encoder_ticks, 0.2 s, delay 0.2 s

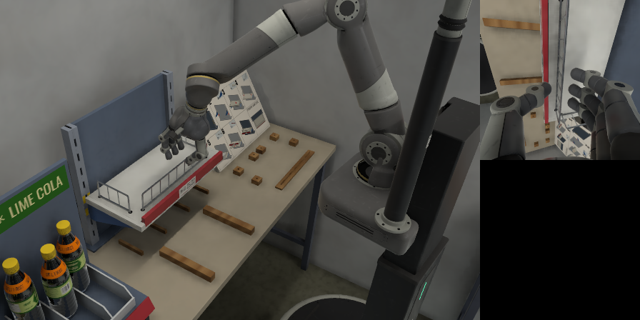R joints -8 22 34 107 -44 50 37, 548 308 326, 29 4 -96, 95 15 29, 29, tips 0 -27 175, 30 26 178, 0 25 178, -30 27 178. Torso joints 835. Base. Camera -325 1100 1159, 51 -63 -59, -76 -65 3
1961,2303,2437,3268,1544,2619,2468,29,0,-27,175,30,26,178,0,25,178,-30,27,178,835,0,0,2048

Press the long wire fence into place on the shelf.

1946,2371,2412,3224,1523,2607,2470,21,0,-22,175,30,22,178,0,19,177,-30,22,178,835,0,0,2048
